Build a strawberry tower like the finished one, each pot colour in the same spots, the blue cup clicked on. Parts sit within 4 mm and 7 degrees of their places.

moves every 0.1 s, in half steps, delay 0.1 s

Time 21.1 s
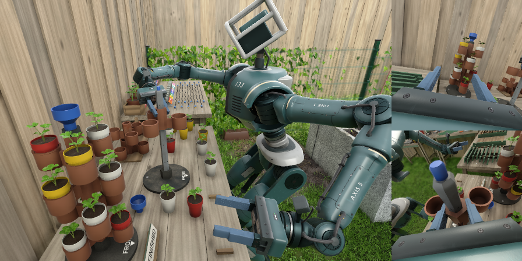C524 R467578454546554430417500445040e481551557 L509585339402483513513499599074e605546372

R500604500
R500606500
R500604500
R500602500501502502500
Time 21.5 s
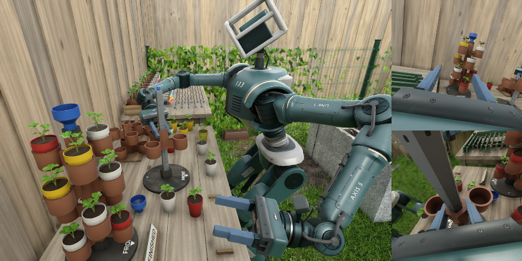C524 R467604454546554430417500445040e480564557 L509585339402483513513499599074e605546372

R500598500
R500588500
R500568500
R498540501e501516493
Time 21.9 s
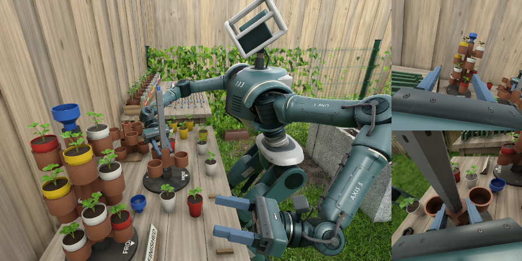C524 R467620454546555430416500445040e481574555 L509585339402483513513499599074e605546372

R501518502
hold
R500500500
hold
R500500500500500500518
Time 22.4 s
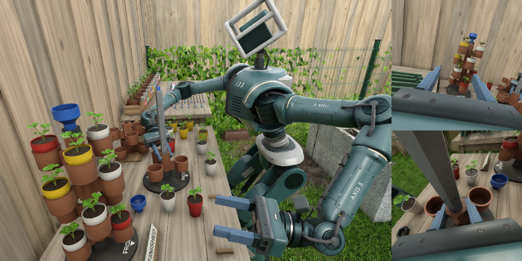C524 R467622454546555430416500445040e481575555 L509585339402483513513499599074e605546372

hold
hold
hold
R497498503 L496502500500502500500
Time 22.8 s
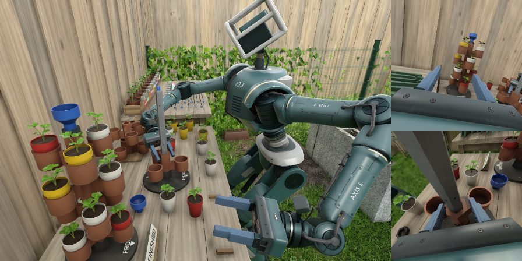C524 R467622454546555430416500445058e481575555 L509585339402483513513499599074e605546372

R486484523 L473508492500508494500
R474466546502502499516 L445514484498516486500
R470460567505512502500 L422522485495520478500
R475464580511522506500 L408528489494520474500
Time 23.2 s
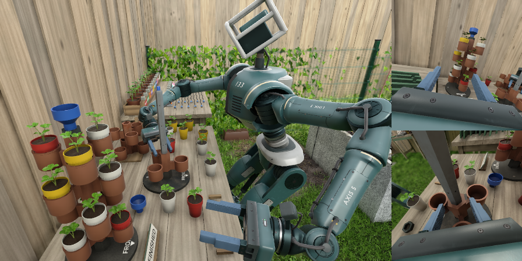C524 R462617463543556429414500449068e481571563 L498588336403493523523499597074e596548366

R487470592516530506500 L403532496494520474500
R503478599516530506500 L400532501491518473500
R512486601515530505500 L404532508488516472500
R516488604517530504500e552442591 L406530514488514471500
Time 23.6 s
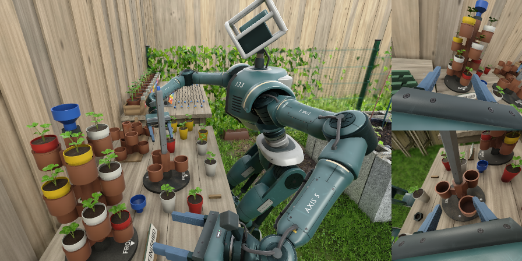C524 R461612484523566429405500469074e488560585 L477595336408514537537499593074e579553360

R519490603519528503500e559438584 L417528520487512469500
R519490601519528503500e565446577 L430524525487510469500
R519494601520530500500 L447518533484506468500
R520496600520530500500 L464512539484502468500
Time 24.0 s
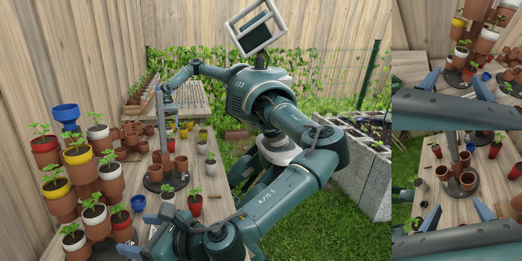C524 R465610506506576435400501492074e502548603 L462601342418539541544499590074e569559358

R521500602522528500500 L485508547484498468500
R521504602523528497500 L506506556484494468500
R524512603523528497500 L525502570484490468500
R526518602520526496500e578526552 L538502580487488469500
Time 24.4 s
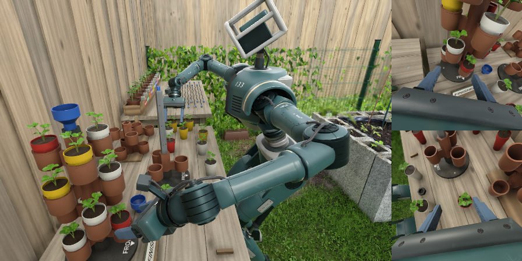C524 R470610528493585448401501514074e518546615 L462602354428562532540499591074e572554359

R528524603519524494500e575546544 L548504584488488472500
R528532603519524494500 L554506586492488475500e537446515
R526536593519526494500 L556510587493488479500
R525538580521528493500 L558512586495488478500
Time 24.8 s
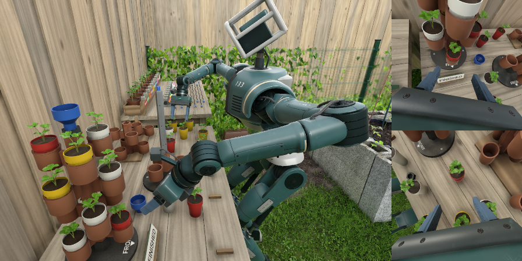C524 R476617550488591461405501533074e535555624 L473603372439576520531500595074e580542362

R517530556518524492500 L558516586495488478500
R508520529512518493500 L558520586496488480500
R503510512507510495500 L559526584496490480500
R500504504504502498500 L558532580497490477500e482472510
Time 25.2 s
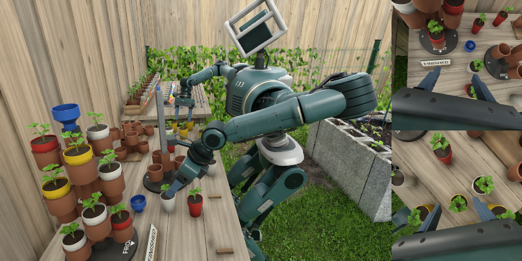C524 R478621558487595472411502546074e538557625 L485607390449585512523500597074e580529367

L555546574496492476500
R499500498 L550558568495496472500
L536560544496500476500
L520552522498502479500
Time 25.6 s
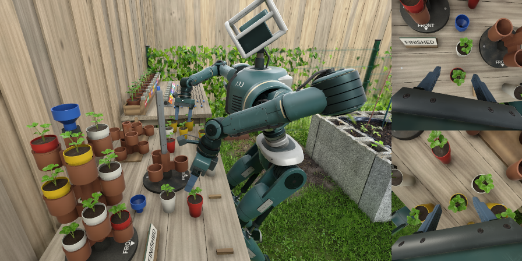C524 R478621558487595472411501545074e538557625 L495618404465594507520500598074e572532364

L509532507
L503510501
L500500500
hold
L500504500499500498500
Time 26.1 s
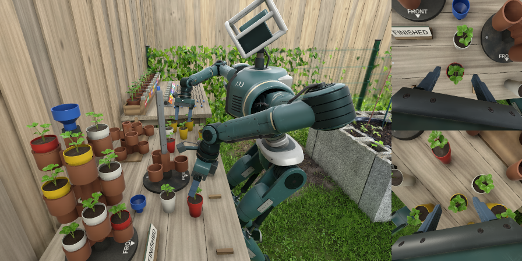C524 R478621558487595472411501545074e538557625 L497621405470595507520500598074e569536362

L498522501
L498542501
L498554501
L500556500
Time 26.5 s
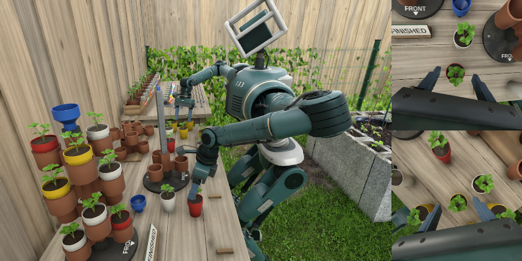C524 R478621558487595472411501545074e538557625 L496629405471595506520500598074e566544360

L500548500
L500534500
L500518500
hold
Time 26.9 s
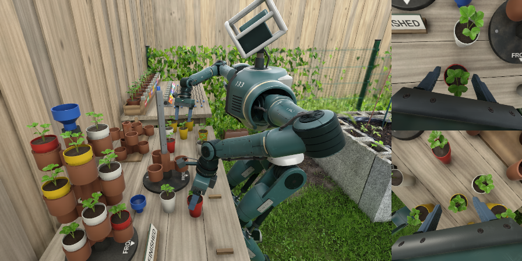C524 R478621558487595472411501545074e538557625 L496637405471595506520500598074e565551358

hold
L500500500500500500479
hold
hold
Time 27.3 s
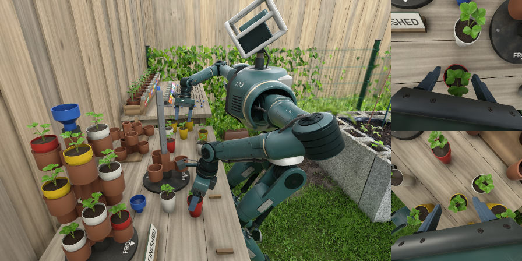C524 R478621558487595472411501545074e538557625 L496637405471595506520500598065e565551358

hold
hold
hold
L497478508500496500497
L493458518500492500500
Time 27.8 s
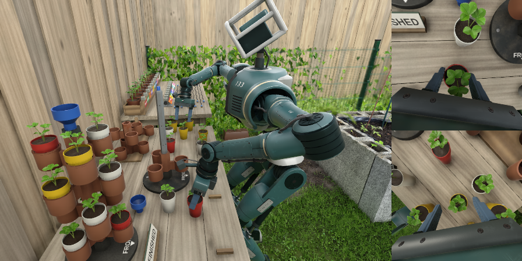C524 R478621558487595472411501545074e538557625 L496637405471595506520500598055e565551358

L483450537500490500500
L476452551500488500500
L473450559500488500500e451682517
L469448565500490500500e411666542
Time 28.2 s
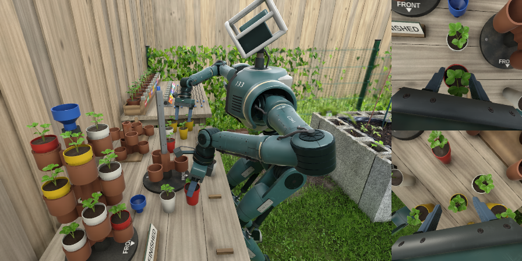C524 R478621558487595472411501545074e538557625 L492626413470595504512500599055e560575359

L466442573499490498500e377628558
L465436576497486499500e358578569
L467438577498480501500e358522569
L476448586500474500500e365486566
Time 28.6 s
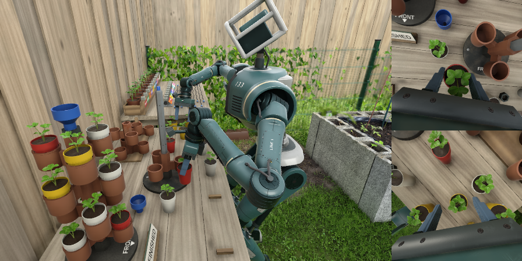C524 R478621558487595473411501545074e538557625 L485613429470595500502500600055e531593372

L486466595500472500500e376458566
L493484601500470500500e389448571
L496498597500470500500e406450570
L497510571500474500500e438466559
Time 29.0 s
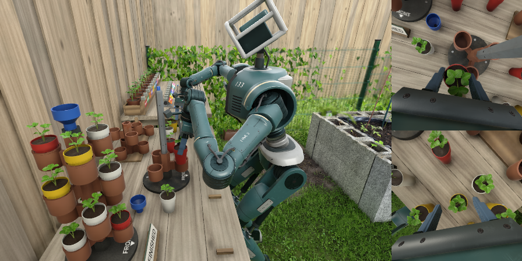C524 R478621558487595473411501545074e538557625 L481607450471595493481501598055e507584388

L501514543500480500500e465486536
L501508519503490501500e487496516
hold
hold
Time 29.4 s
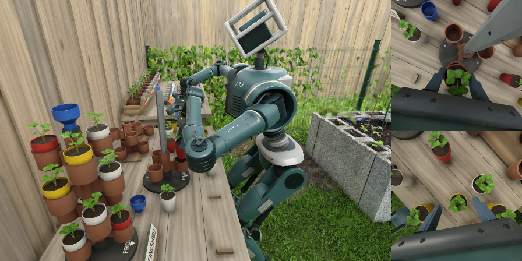C524 R478621558487595472411501545074e538557625 L481609458471595490470501595055e502582393

hold
R501522502501500502500 L498518501e505496491
R501544502 L497536499e508492483
R501556502 L497546499e508490483
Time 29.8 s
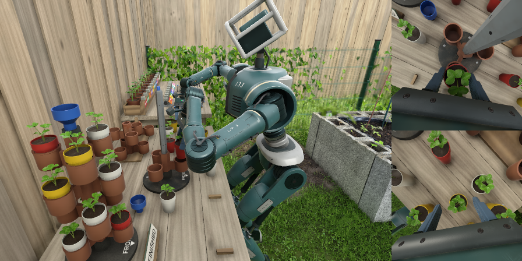C524 R478624558487595473411501545074e537558625 L481612458471595490470501595055e503581391

R498556501e490514498 L500548500e507490486
R498546501e490516498 L500544500e505486487
R500536500 L500536500e503488488
R500518500 L500518500e501492493
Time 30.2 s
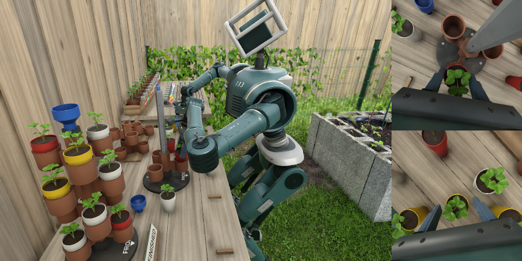C524 R478635558487595473411501545074e535560624 L481621458471595490470501595055e504578389

L500506500
hold
R500500500500500500479
hold
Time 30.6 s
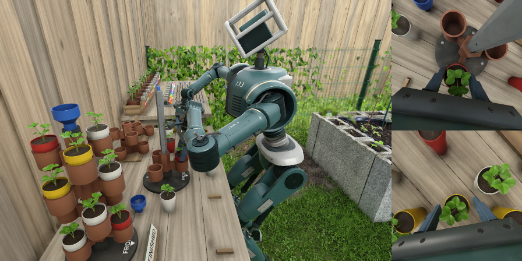C524 R478637558487595473411500545074e535560624 L481623458471595490470500595055e504578389

hold
hold
hold
hold
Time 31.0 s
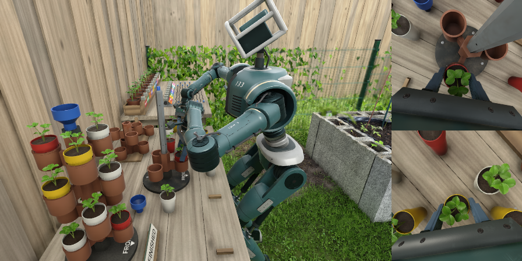C524 R478637558487595473411500545055e535560624 L481623458471595490470500595055e504578389

R500500500500500500497
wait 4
R500474496 L500500500500500500517
R499448487500498500500
R499430466500494500500
R497422442500494500500 L503494501
